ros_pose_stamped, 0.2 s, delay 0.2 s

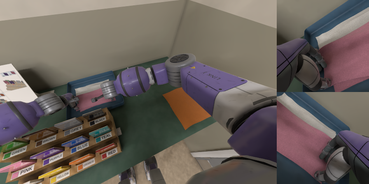R 505 69 23, 0 0 -100, 99 15 0, 30, tips 15 24 124, 21 69 125, 4 69 125, -13 69 122. L 492 285 24, -1 0 -100, -96 -29 1, 26, tips 15 -26 125, 21 -67 125, 4 -67 125, -12 -68 122. Base. Head -15 55. Camera 140 -19 541, 56 -15 -82, -26 -97 0
right_pose: {position: {x: 0.5051, y: 0.0694, z: 0.0229}, orientation: {x: 0.651, y: 0.759, z: 0.001, w: 0.001}}
right_gripper: {position: 0.0298}
right_thumb: {thumb_x: 0.0149, thumb_y: 0.0244, thumb_z: 0.1240}
right_index: {index_x: 0.0209, index_y: 0.0690, index_z: 0.1249}
right_middle: {middle_x: 0.0044, middle_y: 0.0693, middle_z: 0.1251}
right_ring: {ring_x: -0.0129, ring_y: 0.0695, ring_z: 0.1218}
left_pose: {position: {x: 0.4924, y: 0.2845, z: 0.0239}, orientation: {x: 0.802, y: -0.597, z: -0.005, w: 0.006}}
left_gripper: {position: 0.0261}
left_thumb: {thumb_x: 0.0150, thumb_y: -0.0261, thumb_z: 0.1245}
left_index: {index_x: 0.0212, index_y: -0.0674, index_z: 0.1253}
left_middle: {middle_x: 0.0043, middle_y: -0.0668, middle_z: 0.1250}
left_ring: {ring_x: -0.0125, ring_y: -0.0680, ring_z: 0.1218}
base: {forward: 0.0000, left: 0.0000, turn_left: 0.000}
head: {pan: -0.262, tilt: 0.958}

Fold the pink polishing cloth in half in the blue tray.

right_pose: {position: {x: 0.5052, y: 0.0694, z: 0.0191}, orientation: {x: 0.651, y: 0.759, z: 0.001, w: 0.001}}
right_gripper: {position: 0.0299}
right_thumb: {thumb_x: 0.0151, thumb_y: 0.0245, thumb_z: 0.1240}
right_index: {index_x: 0.0208, index_y: 0.0686, index_z: 0.1251}
right_middle: {middle_x: 0.0044, middle_y: 0.0689, middle_z: 0.1253}
right_ring: {ring_x: -0.0129, ring_y: 0.0690, ring_z: 0.1216}
left_pose: {position: {x: 0.4925, y: 0.2846, z: 0.0198}, orientation: {x: 0.802, y: -0.597, z: -0.004, w: 0.006}}
left_thumb: {thumb_x: 0.0151, thumb_y: -0.0258, thumb_z: 0.1241}
left_index: {index_x: 0.0207, index_y: -0.0677, index_z: 0.1253}
left_middle: {middle_x: 0.0043, middle_y: -0.0662, middle_z: 0.1247}
left_ring: {ring_x: -0.0125, ring_y: -0.0674, ring_z: 0.1218}
head: {pan: -0.260, tilt: 0.958}
